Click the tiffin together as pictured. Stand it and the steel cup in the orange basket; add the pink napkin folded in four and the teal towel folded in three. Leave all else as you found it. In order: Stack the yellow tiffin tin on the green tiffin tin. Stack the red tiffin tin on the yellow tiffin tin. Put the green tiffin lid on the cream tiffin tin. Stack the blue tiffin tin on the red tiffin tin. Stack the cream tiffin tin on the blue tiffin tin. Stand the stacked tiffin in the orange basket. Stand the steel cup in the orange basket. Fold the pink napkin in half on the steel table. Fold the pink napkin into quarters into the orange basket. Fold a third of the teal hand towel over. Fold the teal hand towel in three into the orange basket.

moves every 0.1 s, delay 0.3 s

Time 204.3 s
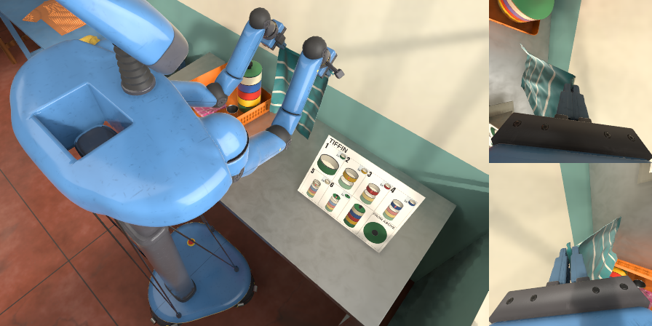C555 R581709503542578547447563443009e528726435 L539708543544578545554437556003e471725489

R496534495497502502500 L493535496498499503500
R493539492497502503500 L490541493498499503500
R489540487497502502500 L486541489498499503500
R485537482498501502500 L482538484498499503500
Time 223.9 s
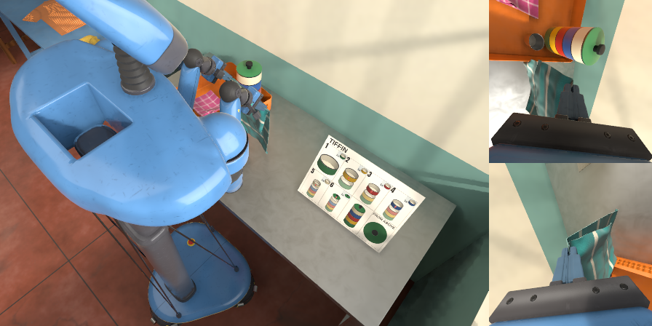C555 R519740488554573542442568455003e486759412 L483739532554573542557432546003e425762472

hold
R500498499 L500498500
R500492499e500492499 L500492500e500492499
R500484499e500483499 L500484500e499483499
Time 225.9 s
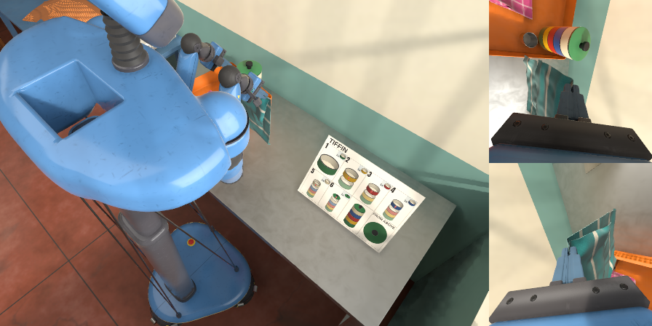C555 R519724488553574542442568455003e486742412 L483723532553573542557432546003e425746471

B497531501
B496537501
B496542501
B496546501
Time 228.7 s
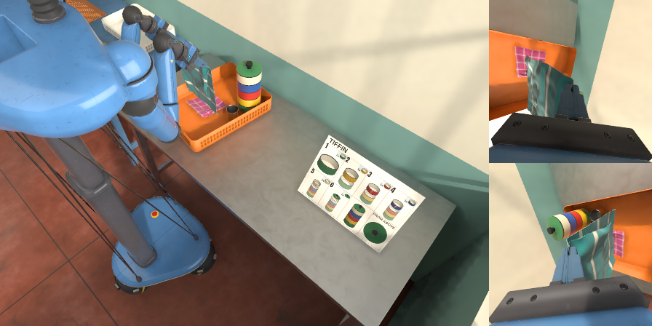C555 R458724534553573542443568454003e426742459 L422723578553573543557432546003e364746517

hold
hold
hold
hold
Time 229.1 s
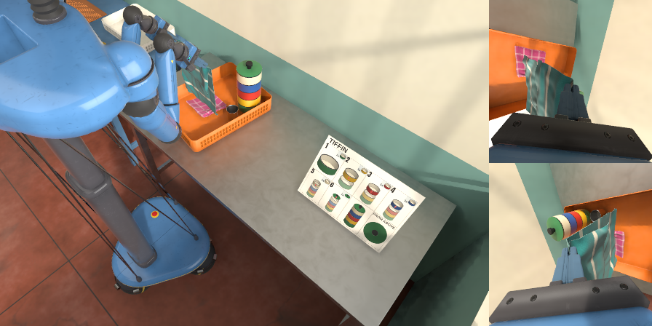C555 R458724534553573542442568454003e426742459 L422723578553573543557432546003e364746517

hold
hold
R499511499498500502500 L499512500498500502500
R498524498496500505500 L499526499496500505500
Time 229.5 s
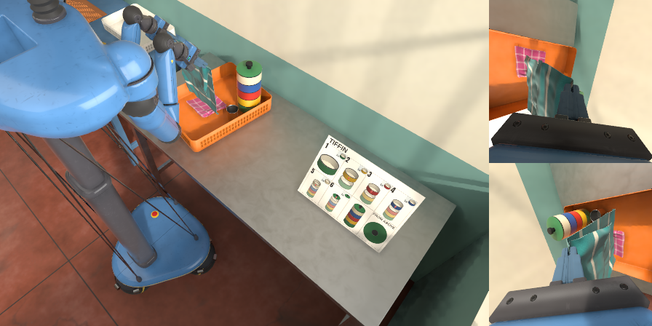C555 R458724534553573542442568454003e426742459 L422723578553573543557432546003e364746517

R498534497494500507500 L499536499495501507500
R497538496494500508500 L498540497494501508500
R492538492494500507500 L493539493494500508500
R487535488494500507500 L487535490494500507500
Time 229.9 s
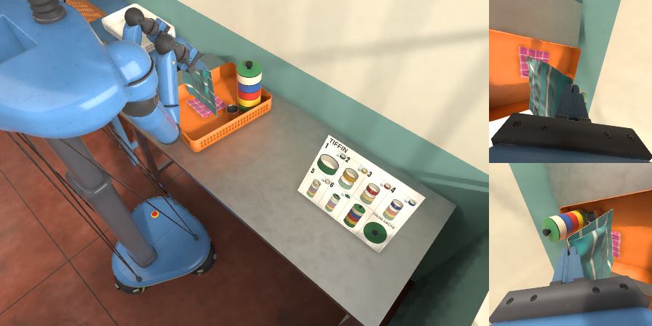C555 R458729534550577540440564452003e426743457 L422729578550576540559436548003e363747515

R483531486495500507500 L483531487495500507500
R481530485495500506500 L481530485495500507500
R481530485495500506500 L481530485495500506500
R482530485495500507500 L481530486495500506500
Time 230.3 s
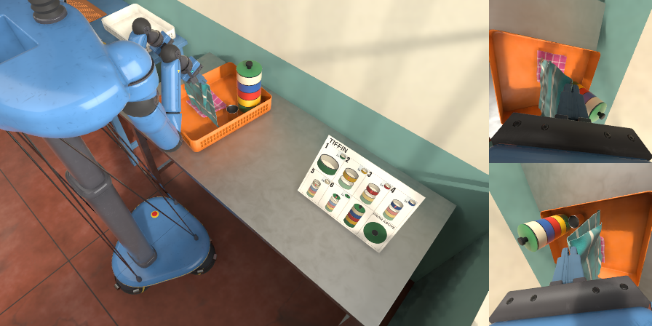C555 R453747530540586532433551446003e426747448 L418747575540586531567449554003e357750507

R482530485494500507500 L482530486495500507500
R483530485494500507500 L482530486495500507500
R483530485495500507500 L481530486495500507500
R482529485495500506500 L481530485495500507500
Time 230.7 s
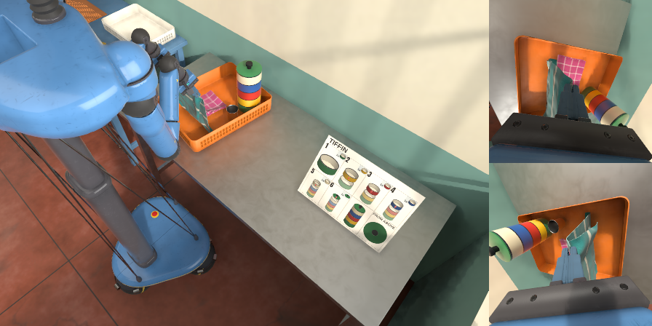C555 R445761523531592525428540443003e425749440 L410761568532592524572460557003e351751499

R481529485495500506500 L482529485495500506500
R482530486495500507500 L482529486495500506500
R487531489494500507500 L487530490495500507500
R494530495494500507500 L494530495495500508500
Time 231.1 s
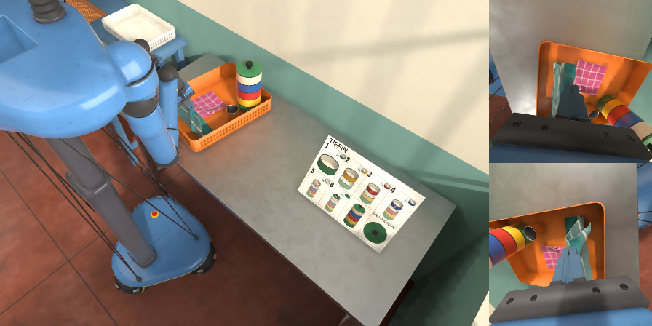C555 R437774517522596517425528440003e425750433 L402775562522596517575472559003e345751492

R506527504494500508500 L505527504495500508500
R516523512495500508500 L515523513494499507500
R520521516495501507500 L519522516494500507500
R520522516494500507500 L519522516495500507500
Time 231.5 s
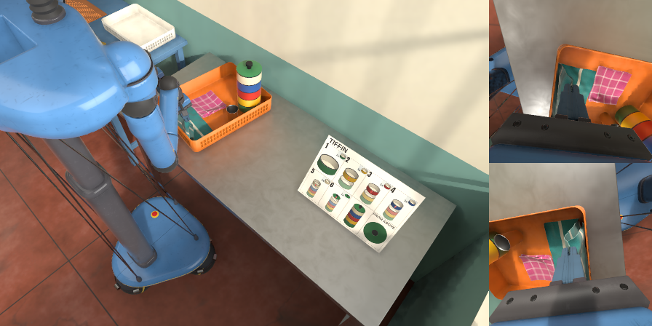C555 R432788513512599509423514438003e425750432 L397788558511599509578486561003e346751492

R519521515495500507500 L519521515495500507500
R519520514495500506500 L518520514495500507500
R519521514495500506500 L518520514495500506500
R519521515495500506500 L518521515495500506500
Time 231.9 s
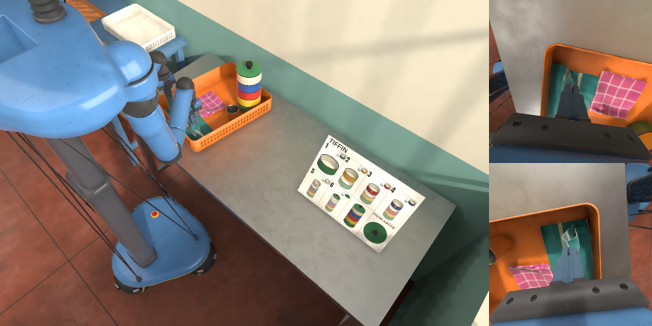C555 R441798520500600500422500438003e429748443 L405799565500600500578500562003e356750505

R520521516495500506500 L519521516495500507500
R520521516495500507500 L519521515495500507500
R519520514495500506500 L518520514496500506500
R517517513496500505500 L516518513496500505500
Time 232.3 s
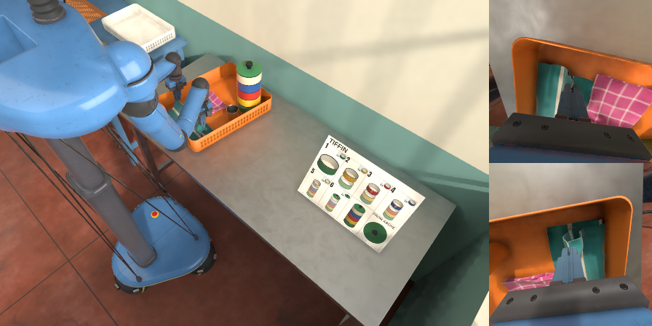C555 R448807526491599493422489439003e433745452 L413807570491599492578511562003e365747515

R514514512497500504500 L513515511497500504500
R512511510498500503500 L511511508498500503500
R508505505 L506506505499500502500
R503500501500500500500
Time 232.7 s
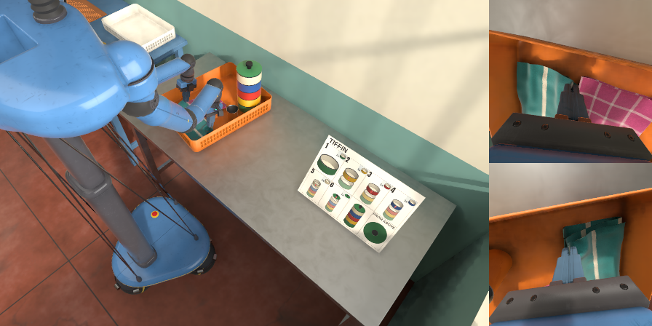C555 R456816532481597485424476440003e442735469 L421816577482597485576524560003e380737529

R500500499
hold
hold
hold
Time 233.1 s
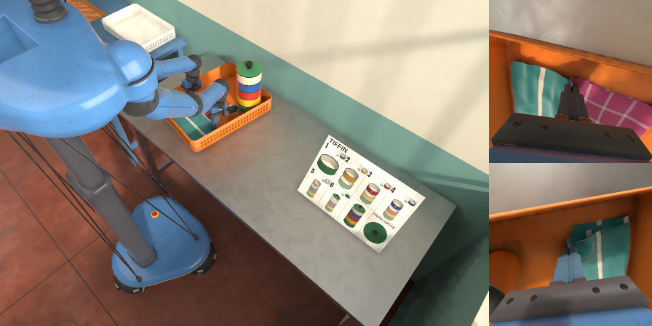C555 R459819535478596483424472441003e447726478 L424819580478596482575528560003e387728537

hold
R500499500500500500533 L500500500500500500534
L500499500
hold
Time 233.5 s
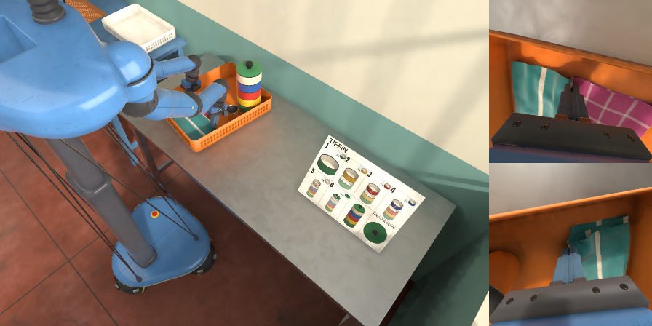C555 R459819535479596483424473440003e447726478 L424819579479596483575527560003e387728537

hold
hold
R501498501 L501498500
R502490502 L502490501
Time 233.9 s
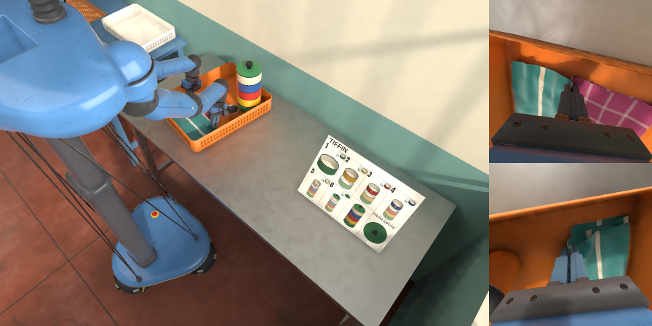C555 R459819535479596483424473440022e447727478 L424819579479596483575527560014e387729537

R504480503500500500503 L503481502500500500503
R503476502 L503476502
R501474500500500500520 L501473501500500500519
R498467498 L498467498
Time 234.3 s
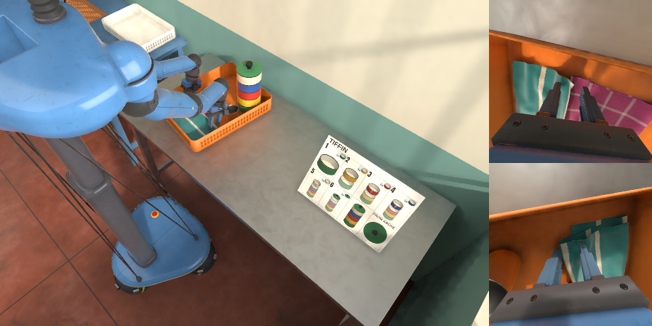C555 R460817535479596483424473440036e447727477 L424817580479596483575527560037e387729536

R495460496499500500527 L495460496500500500527
R492457494 L494457495504501497500
R492457494500500500514 L494457496508501493522
R493466496503500500500 L495462497510500490500
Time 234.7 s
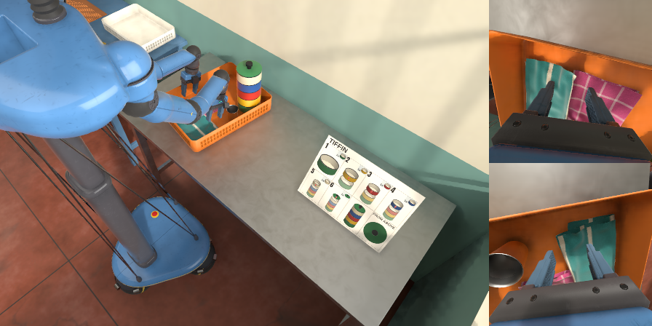C555 R460805535479596484424473440059e445732472 L425805580479596483575527560059e384733533

R495477498507501499507 L496468498512500489500
R497484500509501498500 L497480498509501493500
R498486500509501497500 L499492499
R499490501506501498500 L501499501500500500500
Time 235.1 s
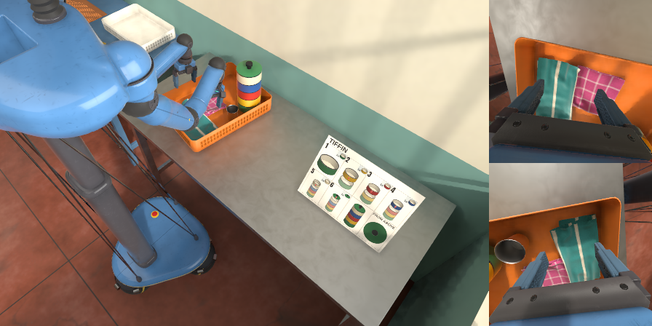C555 R457786533480597487424476440093e442737465 L422785578491600496578509562094e373742522

hold
hold
R500500500500500500500
hold
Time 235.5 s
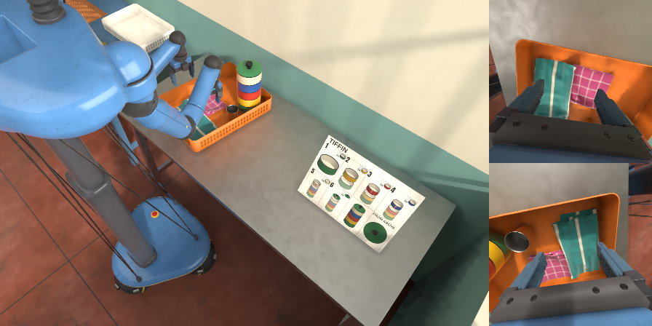C555 R457781533483599498422486439094e440740461 L422781578495600502579503562094e372743521

R499500499
hold
L500500499
R500501499 L501500499
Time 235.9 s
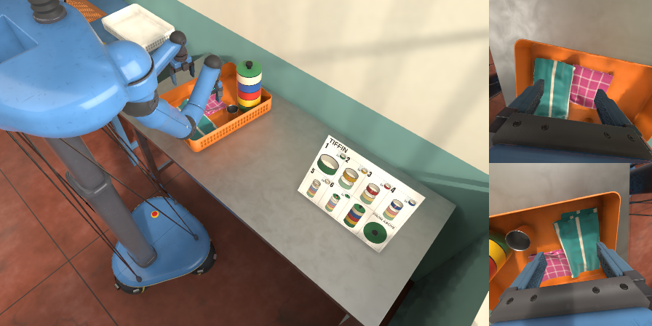C555 R457781534483599498422486439094e440740461 L422781578495600502579503562094e372743521

hold
hold
hold
hold
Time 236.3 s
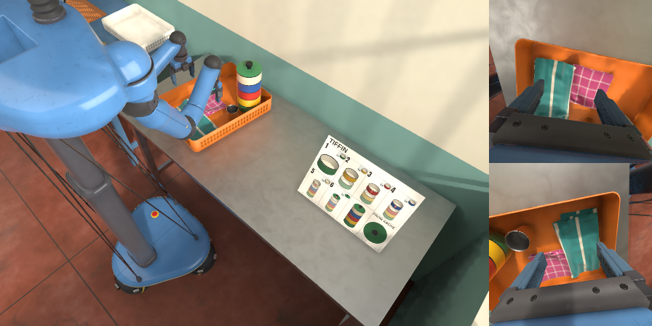C555 R457781533483599498422485439094e440740461 L422781578495600502579503562094e372743521

L500500500
hold
hold
hold
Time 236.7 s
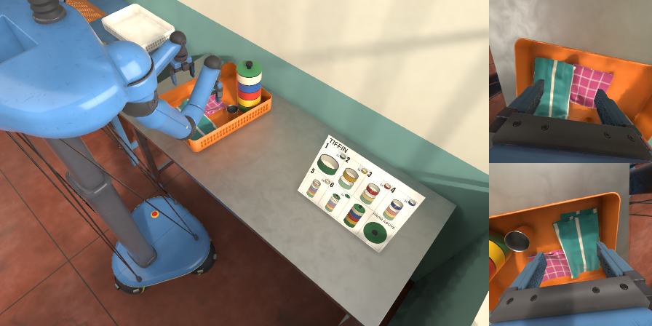C555 R457781533483599498422486439094e440740461 L422781578495600502579503562094e372743521

hold
hold
hold
hold
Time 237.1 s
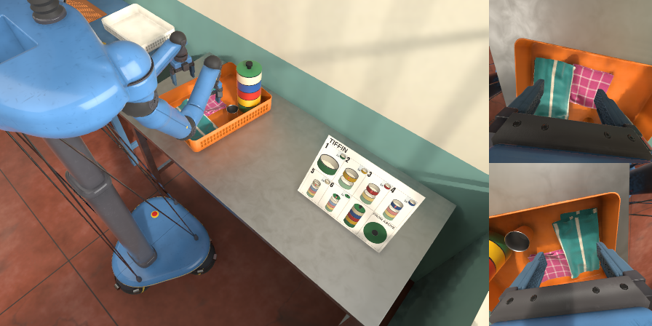C555 R457781533483599498422486439094e440740461 L422781578495600502579503562094e372743521

done
